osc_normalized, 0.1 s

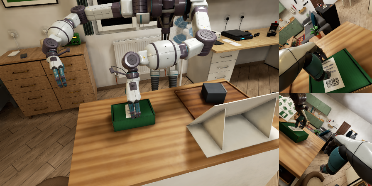R 563 -678 181, 30 15 -94, 86 38 34, 50, tips 22 23 153, 30 93 155, 6 93 155. L 730 -259 100, -11 -3 -99, -97 -22 11, 53, tips 21 -25 153, 30 -103 156, 6 -95 156. Base. Camera 1350 -187 640, -82 -4 -57, -1 100 -5

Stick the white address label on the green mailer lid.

[0.000, 0.000, 0.000, 0.000, 0.000, 0.000, 0.16, 0.000, 0.000, 0.000, 0.000, 0.000, 0.000, 0.000, 0.000, 0.000, 0.001, 0.000, 0.119, 0.000, 0.000, 0.000, 0.19, 0.000, 0.000, 0.000, 0.000, 0.044, -0.004, 0.000, 0.013, -0.005, 0.002, 0.000, 0.001]
